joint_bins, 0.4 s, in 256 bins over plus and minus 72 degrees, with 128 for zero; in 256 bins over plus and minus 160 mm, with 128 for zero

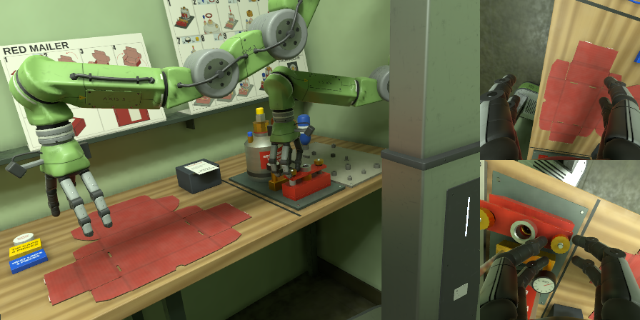R joints -70 6 20 78 133 131 80, 228 210 86, -1 0 -100, -53 85 1, 36, tips 18 -26 147, 18 26 146, -18 26 146, -18 -26 147. L joints 91 34 25 43 135 127 -113, 73 764 179, 0 0 -100, 92 40 0, 126, tips 18 74 147, 18 -74 147, -18 -74 147, -18 74 147. Torso joints 823. Base. Camera -633 701 458, 88 -35 -31, -41 -91 -12

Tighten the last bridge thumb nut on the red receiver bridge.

127 130 129 124 127 128 110 71 128 128 128 128 127 128 128 128 128 128 128 128 128 128 128 128 128 128 128 255 128 128 128 128 128 128 128 128 128 128 128 128 128 128 128 128
